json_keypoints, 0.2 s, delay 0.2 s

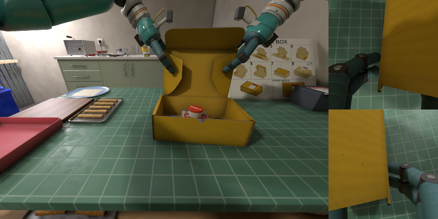R 587 -184 166, 6 57 -82, 99 -13 -2, 7, tips 0 -12 141, 12 12 143, -12 11 144. L 607 -21 165, -7 -56 -82, -100 7 3, 16, tips 0 22 145, 12 -12 146, -12 -12 146. Base. Head 0 26. Camera 195 0 219, 90 0 -43, 0 -100 0
{"right": {"points": [579.7, -252.3, 264.0, 574.0, -181.8, 166.2, 600.6, -185.3, 165.8], "thumb": [0.0, -12.5, 141.3], "index": [11.5, 11.6, 143.4], "middle": [-11.5, 11.3, 143.8]}, "left": {"points": [615.1, 46.0, 263.9, 588.4, -20.0, 165.5, 624.8, -22.7, 164.3], "thumb": [0.0, 21.8, 144.6], "index": [11.5, -11.6, 145.6], "middle": [-11.5, -11.9, 145.7]}, "base": [0.0, 0.0, 0.000], "head": [0.000, 0.449]}

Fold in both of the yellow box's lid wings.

{"right": {"points": [578.5, -256.9, 263.5, 545.4, -179.0, 168.7, 627.0, -196.7, 162.6], "thumb": [0.0, -46.5, 144.7], "index": [11.5, 37.4, 146.7], "middle": [-11.5, 41.8, 145.8]}, "left": {"points": [614.6, 51.0, 262.3, 562.3, -16.5, 167.3, 649.3, -15.8, 159.1], "thumb": [0.0, 50.2, 144.6], "index": [11.5, -37.6, 146.3], "middle": [-11.5, -37.7, 146.4]}, "head": [0.002, 0.448]}
